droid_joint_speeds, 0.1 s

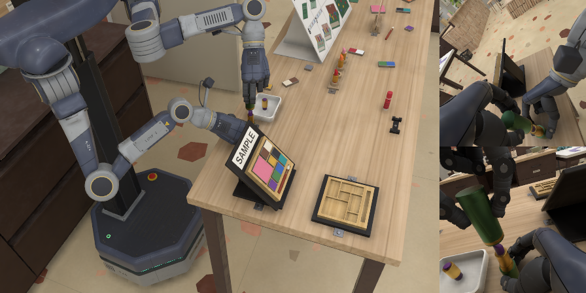R joints 26 31 -73 104 3 -59 95, 512 64 20, 24 73 -64, 95 -31 0, 21, tips 15 28 124, 24 63 126, 7 64 125, -10 43 56, -22 42 51. L joints -49 100 86 88 -63 -103 -100, 512 69 140, 0 0 -100, -41 91 0, 20, tips 15 -28 124, 24 -63 125, 6 -63 125, -10 -43 56, -22 -42 51. Torso joints 539. Base. Camera 888 -775 896, -35 60 -72, 90 43 -8

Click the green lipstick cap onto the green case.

[0.00, 0.00, 0.00, 0.00, 0.00, 0.00, 0.00, 0.94, 0.000, 0.000, 0.000, 0.000, 0.000, 0.000, 0.000, 0.000, 0.000, 0.000, 0.000, 0.000, 0.000, 0.000, 0.000, 0.00, -0.07, 0.03, -0.01, 0.02, 0.03, 0.00, 0.96, 0.010, -0.074, -0.039, -0.004, 0.039, -0.020, -0.005, 0.035, -0.020, 0.000, 0.000, 0.000, 0.000, 0.000, 0.000, 0.000, 0.000, 0.000, 0.00]
